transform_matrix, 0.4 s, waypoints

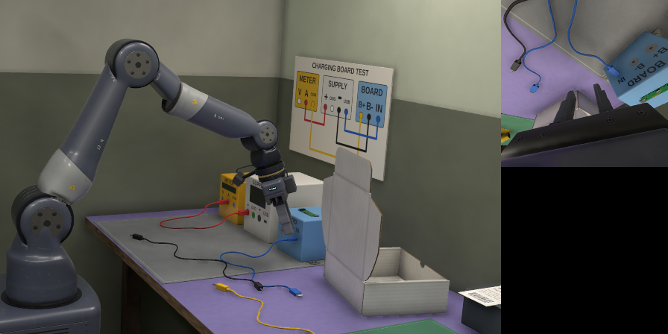R 606 -83 905, 30 -20 -93, 56 83 0, 37. Base. Camera -301 -1530 1369, 47 86 -19, 88 -47 6
matrix: -0.769 0.564 0.300 0.606 0.526 0.826 -0.203 -0.083 -0.362 0.001 -0.932 0.905; gripper: 0.037
base: 0.000 0.000 0.000

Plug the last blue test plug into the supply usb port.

matrix: -0.439 0.880 0.182 0.583 0.810 0.475 -0.345 -0.125 -0.390 -0.004 -0.921 0.906
